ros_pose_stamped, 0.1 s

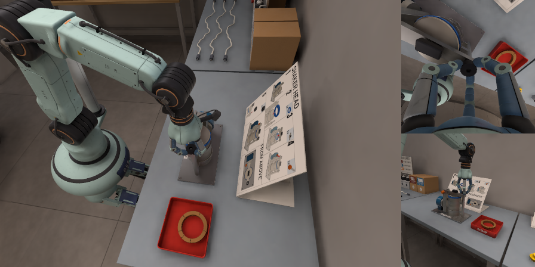R 405 -113 192, 0 0 -100, -13 -99 0, 24, tips 0 -20 145, 20 8 146, -13 13 145. Camera 506 -439 731, -11 58 -81, 99 6 -9
pose: {position: {x: 0.4053, y: -0.1126, z: 0.1924}, orientation: {x: 0.998, y: -0.063, z: 0.000, w: 0.002}}
gripper: {position: 0.0240}
thumb: {thumb_x: 0.0000, thumb_y: -0.0199, thumb_z: 0.1453}
index: {index_x: 0.0202, index_y: 0.0075, index_z: 0.1459}
middle: {middle_x: -0.0132, middle_y: 0.0130, middle_z: 0.1452}

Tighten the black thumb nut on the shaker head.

pose: {position: {x: 0.4065, y: -0.1121, z: 0.1934}, orientation: {x: 0.997, y: -0.072, z: 0.000, w: 0.002}}
gripper: {position: 0.0207}
thumb: {thumb_x: 0.0010, thumb_y: 0.0091, thumb_z: 0.1273}
index: {index_x: -0.0229, index_y: -0.0054, index_z: 0.1130}
middle: {middle_x: 0.0152, middle_y: -0.0175, middle_z: 0.1152}
